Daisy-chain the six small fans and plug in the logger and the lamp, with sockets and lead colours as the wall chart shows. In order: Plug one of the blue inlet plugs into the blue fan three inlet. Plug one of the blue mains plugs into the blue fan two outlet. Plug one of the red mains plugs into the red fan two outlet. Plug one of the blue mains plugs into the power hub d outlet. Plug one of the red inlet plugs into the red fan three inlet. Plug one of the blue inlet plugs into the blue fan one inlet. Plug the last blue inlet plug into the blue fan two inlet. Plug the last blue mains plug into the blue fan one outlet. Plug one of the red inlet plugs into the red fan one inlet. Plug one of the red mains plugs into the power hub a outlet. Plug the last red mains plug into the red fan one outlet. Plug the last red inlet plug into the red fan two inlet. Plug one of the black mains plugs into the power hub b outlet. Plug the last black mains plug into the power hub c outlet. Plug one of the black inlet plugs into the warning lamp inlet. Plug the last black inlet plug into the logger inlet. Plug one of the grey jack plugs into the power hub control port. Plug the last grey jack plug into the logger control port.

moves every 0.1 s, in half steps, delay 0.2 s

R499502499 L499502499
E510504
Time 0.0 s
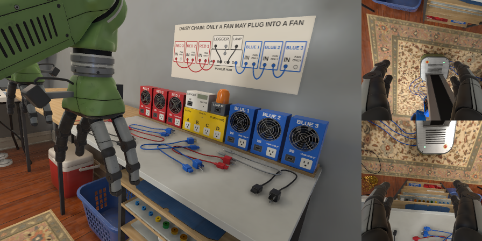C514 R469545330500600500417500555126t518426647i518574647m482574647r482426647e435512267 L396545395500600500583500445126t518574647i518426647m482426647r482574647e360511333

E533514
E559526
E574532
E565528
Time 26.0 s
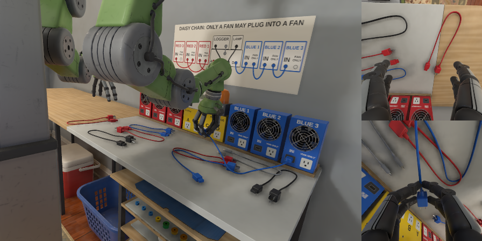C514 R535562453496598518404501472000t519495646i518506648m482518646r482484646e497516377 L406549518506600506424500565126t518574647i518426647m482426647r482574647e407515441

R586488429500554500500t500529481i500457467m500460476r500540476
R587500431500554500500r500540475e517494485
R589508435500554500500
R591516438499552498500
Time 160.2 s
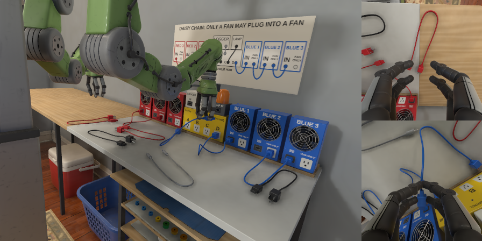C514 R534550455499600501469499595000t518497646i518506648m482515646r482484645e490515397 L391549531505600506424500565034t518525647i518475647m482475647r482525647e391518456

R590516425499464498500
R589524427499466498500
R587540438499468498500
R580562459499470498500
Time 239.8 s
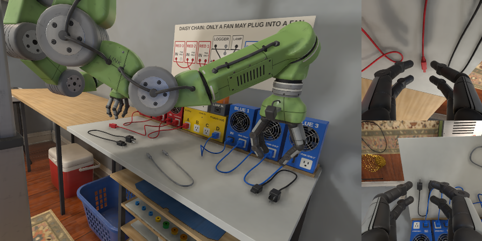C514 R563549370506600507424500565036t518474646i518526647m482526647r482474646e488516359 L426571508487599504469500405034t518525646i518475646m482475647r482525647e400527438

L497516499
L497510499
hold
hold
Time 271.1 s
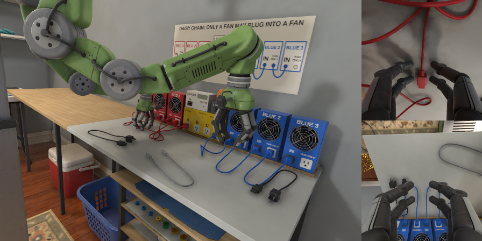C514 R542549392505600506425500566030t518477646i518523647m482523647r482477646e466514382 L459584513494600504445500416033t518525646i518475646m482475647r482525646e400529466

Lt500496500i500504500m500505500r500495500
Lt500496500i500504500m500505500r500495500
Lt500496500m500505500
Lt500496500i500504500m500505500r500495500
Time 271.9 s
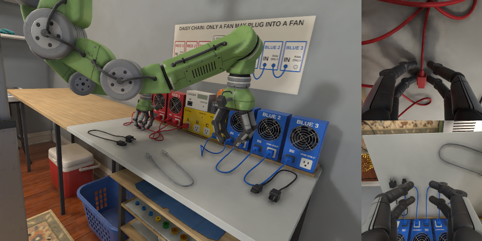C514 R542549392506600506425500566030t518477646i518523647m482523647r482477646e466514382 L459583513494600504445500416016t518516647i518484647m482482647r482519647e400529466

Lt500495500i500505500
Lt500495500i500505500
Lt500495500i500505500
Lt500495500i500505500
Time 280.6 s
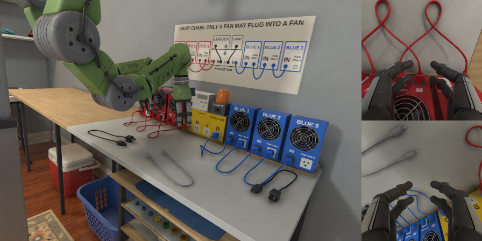C514 R502557456514599500492501600036t518474646i518526647m482526647r482474646e455525395 L456565544504600504425500566034t518525647i518475647m482471647r482525646e403516482

R377514533502538499500 L380478495
R374516520500540500500 L380482498m500501500
R375518510500540500500 L380484498501500502500
R378524506500540500500 L380484498
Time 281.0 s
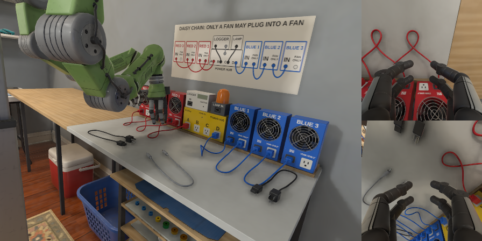C514 R477559464516599497519500598036t518474646i518526647m482526647r482474646e450527396 L433559543505600505425501566034t518525647i518475647m482474646r482525646e390519476

R385532507500540500500 L379484497
R411544512500534500500 L379482497500500500500
R443556518500524500500 L379484497e460470473
R472550515501512502500 L381484497501500502500
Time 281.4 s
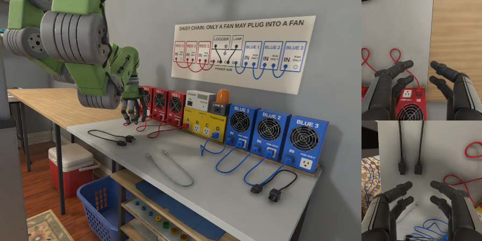C514 R453564466516598492546500589036t518474646i518526647m482526647r482474646e446527397 L409555543506600506425500566034t518525647i518475647m482475647r482525646e380519470

R491536505 L383484496
R501522497 L390484496
R502512496 L404486495501498502500
L430490496
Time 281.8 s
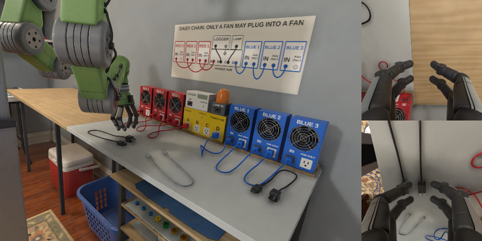C514 R448572468515598491553500585036t518474646i518526647m482526647r482474646e445531399 L385551542506600507425500566034t518525647i518475647m482475647r482525646e373515465

L456494496
L480500498
hold
hold
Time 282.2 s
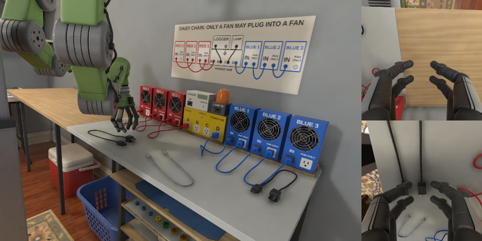C514 R448573468515599491553500585036t518474646i518526647m482526647r482474646e445531399 L372549542506600507424500566034t518525647i518475647m482475647r482525646e371513465

L501500497
hold
hold
R501504497
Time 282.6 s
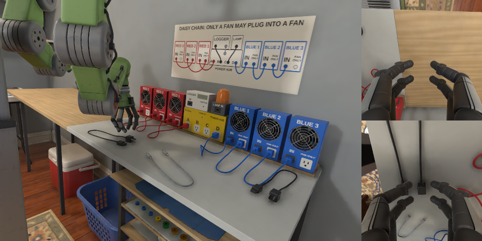C514 R448573468515599491553500585036t518474646i518526647m482526647r482474646e445531399 L371549542506600507424500565034t518525647i518475647m482475647r482525646e371513465

R502506496 L502500496
hold
R501504497
hold
hold
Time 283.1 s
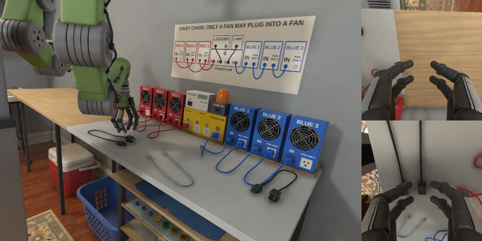C514 R448573468515599491553500585036t518474646i518526647m482526647r482474646e445532399 L372549542505600507424500565034t518525647i518475647m482475647r482525646e371513465

R499512498
R499524498500498500500
R499536498500496500500
R499542498500496500500
R499538498
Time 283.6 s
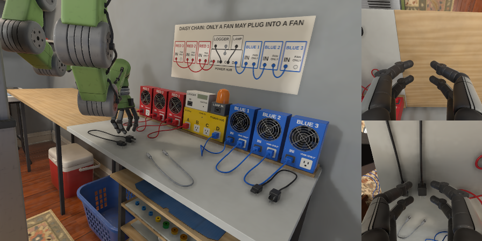C514 R448576468515599491552500586036t518474646i518526647m482526647r482474646e445533398 L372549542505600507424500565034t518525647i518475647m482475647r482525646e371513465

R499528498
R499516498
R501510497
hold
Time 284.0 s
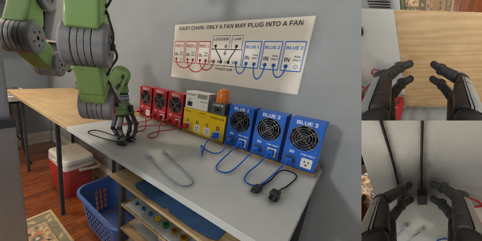C514 R448582468515598491551501586036t518474646i518526647m482526647r482474646e445535398 L372549542505600507424500565034t518525647i518475647m482475647r482525646e371513465

hold
hold
Rt500504500i500494500m500495500r500505500
hold
Rt500504500m500495500
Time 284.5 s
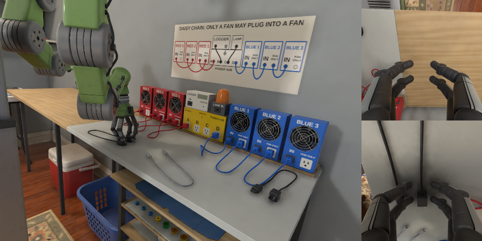C514 R448583468515598491551500586036t518474646i518526647m482526647r482474646e445535397 L372549542505600507424500565034t518525647i518475647m482475647r482525646e371513465

Rt500504500i500494500m500495500r500505500
Rt500504500i500494500m500495500r500505500
Rt500504500i500494500m500495500
Rt500504500i500494500m500498500r500505500
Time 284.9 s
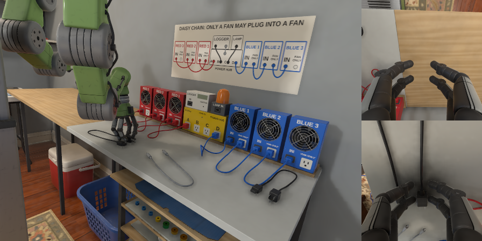C514 R448583468515598491551500586023t518479646i518519647m482520647r482480646e445535397 L372549542505600507424500565034t518525647i518475647m482475647r482525646e371513465

Rt500504501i500494500m500500499r500499500
Rt500504501i500494500r500499500
Rt500505500i500494499
Rt500506500i500494500
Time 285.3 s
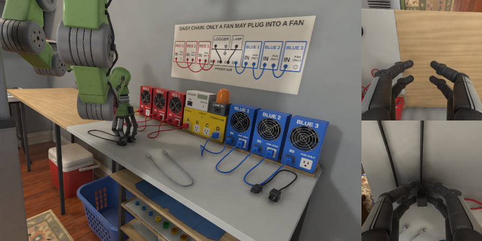C514 R448583468515598491551500586011t518484647i518512647m482519647r482481647e445535397 L372549542505600507424500565034t518525647i518475647m482475647r482525646e371513465

Rt500506500i500495500
Rt500505500i500495500m500501501
Rt500506499i500494499
Rt500507499i500493499
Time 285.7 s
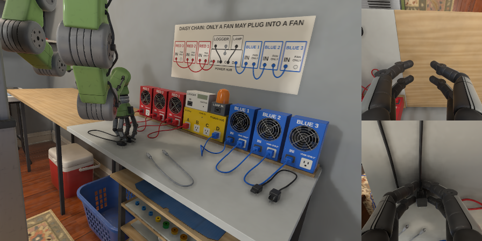C514 R448583468515599491551500586002t518490648i518507647m482519646r482480647e445535397 L372549542505600507424500565034t518525647i518475647m482475647r482525646e371513465

Rt500504498i500496498m500498499r500503499
Rt500515493i500480490m500481493r500519493
Rt500526485i500465477m500466483r500534483
Rt500532479i500457467m500458475r500541475
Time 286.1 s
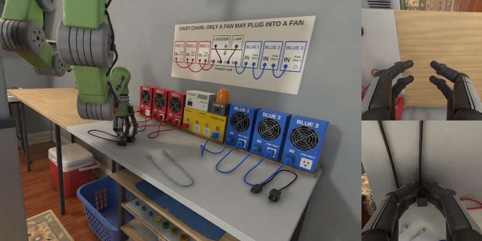C514 R448583468515599491551500586000t518491648i518507648m482520647r482481647e445535397 L372549542505600507424500565034t518525647i518475647m482475647r482525646e371513465

Rt500528482i500461471m500462478r500538478
R499498498t500520489i500469481m500471486r500529486
R499488498t500514493i500478488m500480492r500520492
R501472497500498500500t500513494i500478489m500481492
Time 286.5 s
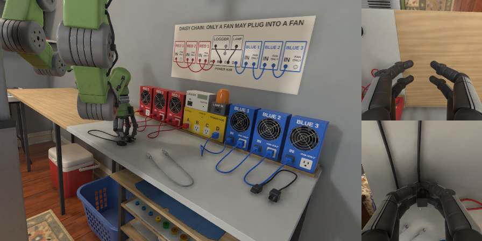C514 R448583468515598491551500586000t518495646i518504646m482517646r482483646e445535397 L372549542505600507424500565034t518525647i518475647m482475647r482525646e371513465

R501454497500492500500t500514493
R510438501500484500500t500516492i500476486m500478490r500523490
R527428509500472500500t500519490i500472483m500474488r500527488
R550436521499460498500t500521488i500469480m500470485r500530485
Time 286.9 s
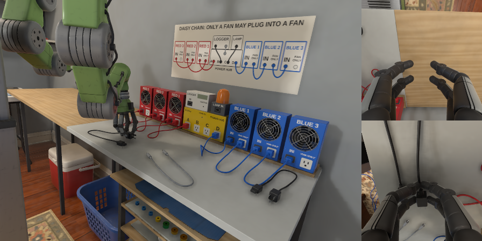C514 R448575468515599492547500588000t518494646i518505647m482517646r482483646e445532398 L372549542505600507424500565034t518525647i518475647m482475647r482525646e371513465

R572458534499450498500t500524486i500465476m500467482r500534482
R588482540499444498500t500526483i500462472m500463478r500537478
R596496542501440497500t500529481i500459468m500460475r500541475
R600504538501438497500
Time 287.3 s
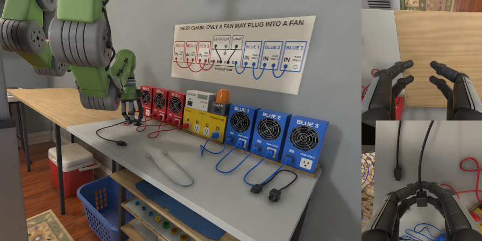C514 R459564473517599496519500598000t518494646i518505647m482517646r482483646e448527403 L372548542506600507424500565034t518525647i518475647m482475647r482525646e371513465

R603504531502436499500r500540475
R607502522502436499500
R611500512501438497500
R610510508502440496500
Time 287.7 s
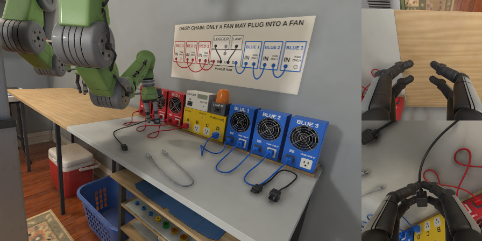C514 R480563481517598504476500597000t518495646i518505647m482517646r482483646e454527407 L372549542505600507424500565034t518525647i518475647m482475647r482525646e371513465

R608526505503444498500
R597544506502450499500
R584556512502456499500
R566552521502468499500
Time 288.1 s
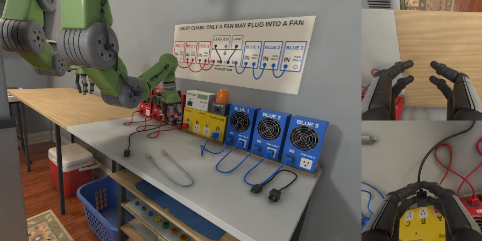C514 R502566483514598511439500579000t518495646i518505647m482517646r482483646e461526410 L372549542506600507424500565034t518525647i518475647m482475647r482525646e371513465

R546534526503482498500
R530518526
R520510521502498499500
R513506513
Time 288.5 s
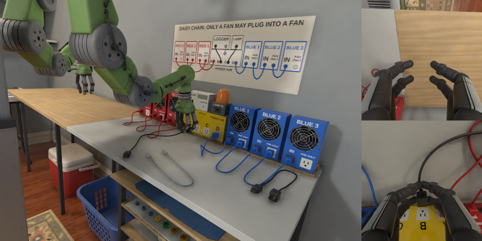C514 R515575488512598514425500566000t518495646i518505647m482517646r482483646e467524414 L372549542505600507424500565034t518525647i518475647m482475647r482525646e371513465

R506502506t500526484i500462472m500463479r500537478
R503504501t500520489i500469481m500471486r500529486
Rt500514493i500478488m500480492r500520492
Rm500481492
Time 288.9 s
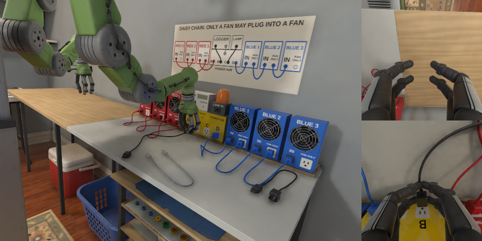C514 R517576491512598514424500565000t518495646i518505647m482517646r482483646e469523417 L372549542505600507424500565034t518525647i518475647m482475647r482525646e371513465

R499500498t500514493
hold
hold
hold
hold
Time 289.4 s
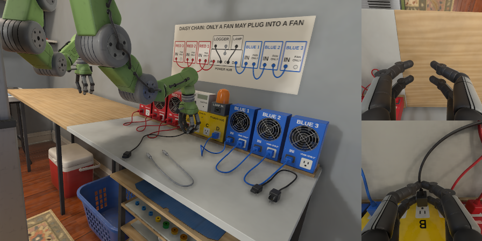C514 R517576491512598515424500565000t518494646i518505647m482517646r482483646e469523417 L372549542505600507424500565034t518525647i518475647m482475647r482525646e371513465

hold
R500500500
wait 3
R504500502497504499500
R506498506494510501500
R507498508
R507500508 L499502498
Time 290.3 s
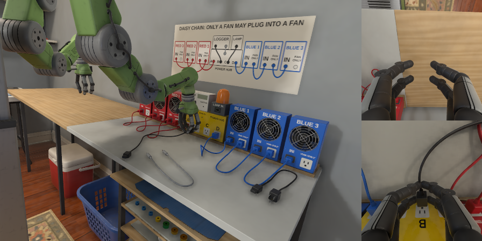C514 R518576492512598513426500567000t518494646i518505647m482517646r482483646e470522419 L372548542505600507424500565034t518525647i518475647m482475647r482525646e371513465

R505502504
R505500504
R505502504
R508502505
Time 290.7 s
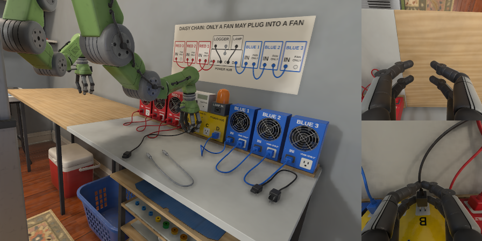C514 R519575493512599511427501569000t518494646i518505647m482517646r482483646e471521421 L372549542505600507424500565034t518525647i518475647m482475647r482525646e371513465

R509500506
R507500508
R505500504
Rt500517491i500474485m500476489r500525489
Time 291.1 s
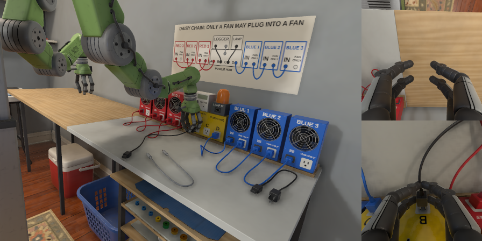C514 R520575495512599511427501569000t518494646i518505647m482517646r482483646e472519422 L372549542505600507424500565034t518525647i518475647m482475647r482525646e371513465

Rt500520489i500470481m500472486r500529486
Rt500522487i500467478m500468484r500532483
Rt500526484i500463473m500464479r500537479
R505500504t500528482i500460469m500461476r500540475
R510500508t500528481i500459468m500460475
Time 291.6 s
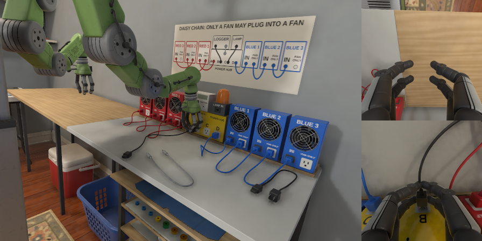C514 R520575495512599511427501569000t518494646i518505647m482517646r482483646e472519423 L372549542505600507424500565034t518525647i518475647m482475647r482525646e371513465

R513500513
R514500515r500540475
R515500517i500459469m500461476
R518498517
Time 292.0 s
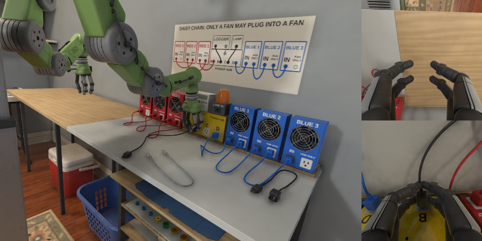C514 R522576497511599511427501569000t518495646i518505647m482516646r482483646e474518425 L371548542506600507424500565034t518525647i518475647m482475647r482525646e371513465

R518498517
hold
hold
hold
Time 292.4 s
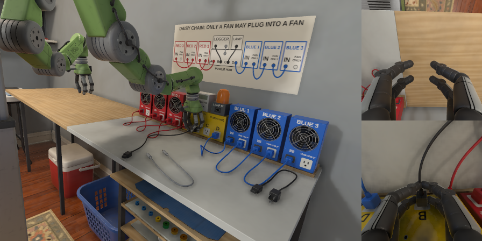C514 R522576498511599510428501569000t518495646i518505647m482516646r482483646e475516426 L371548541506600507424500566034t518525647i518475647m482475647r482525646e371513465

R508498505
R501498497
R498498497
R497498495
R496498493
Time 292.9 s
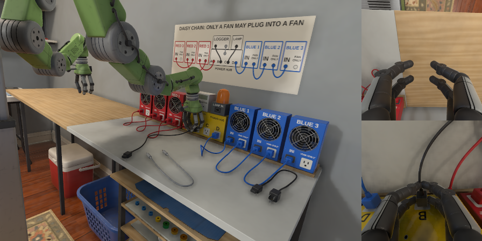C514 R522576497512599511427501569000t518495646i518505647m482516646r482483646e474518425 L372549542505600507424500565034t518525647i518475647m482475647r482525646e371513465

hold
hold
R498498497t500527482i500460470r500540476
R499498498t500517489i500472481m500471485r500530484
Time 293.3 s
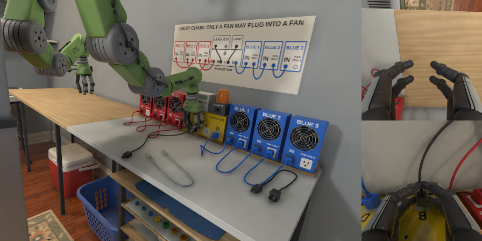C514 R522576497512599511427501569000t518495646i518505647m482516646r482483646e474518424 L372549542505600507424500565034t518525647i518475647m482475647r482525646e371513465

Rt500497498i500498495m500492496r500509496
R499498498t500482501i500519500m500507501r500493501
Rt500479502i500523501m500510501r500490501
R501500497t500481501i500524501m500510501r500490500
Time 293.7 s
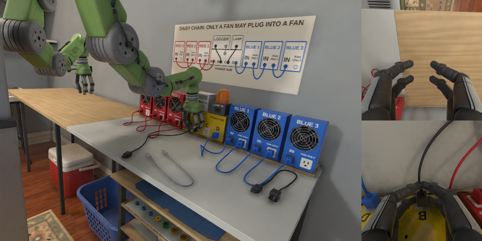C514 R522575497512599511427501569002t518489645i518507645m482518646r482482646e474518425 L372549542505600507424500565034t518525647i518475647m482475647r482525646e371513465

Rt500493500i500511500r500494500
Rt500499500i500503500m500502500r500498500
R500502500t500502500i500498500r500501500
R499500498m500499500r500501500
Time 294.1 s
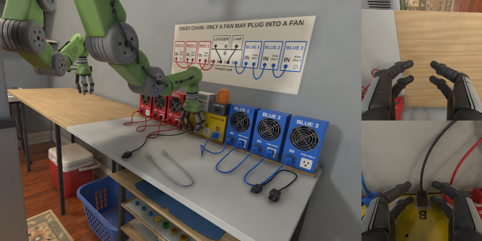C514 R522575497512599511427501569039t518473647i518528646m482527647r482473647e474518425 L372549542505600507424500565034t518525647i518475647m482475647r482525646e371513465

R493490492
R490478483500502500500
R492458467500504500500
R498448450500510500500
